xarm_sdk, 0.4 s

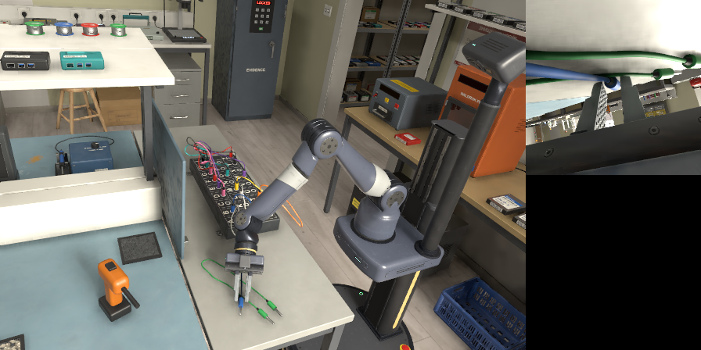R 626 133 17, 34 74 -58, -91 42 0, 19. Base. Camera 997 852 924, -40 -75 -52, -91 41 12
arm.set_servo_cartesian([626.3, 133.2, 17.2, 179.8, 54.7, -114.9])
arm.set_gripper_position(147)
base.move(0.0, 0.0, 0.0)

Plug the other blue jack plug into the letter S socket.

arm.set_servo_cartesian([627.0, 134.4, 13.4, 179.9, 54.7, -114.9])
arm.set_gripper_position(0)
base.move(0.1, 0.1, 0.0)
